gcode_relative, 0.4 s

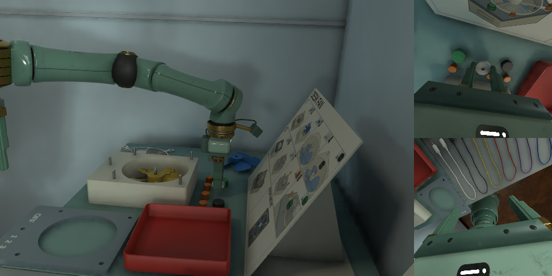R 441 -87 1014, 0 0 -100, 0 -100 0, 110. L 590 440 818, -1 -1 -100, 26 -97 0, 31. Base. Camera 861 -352 1205, -34 89 -31, 93 37 3

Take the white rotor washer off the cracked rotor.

T2 G91 G1 X2.2 Y0.6 Z-19.5 A0.0 B0.0 C0.0 S21.0
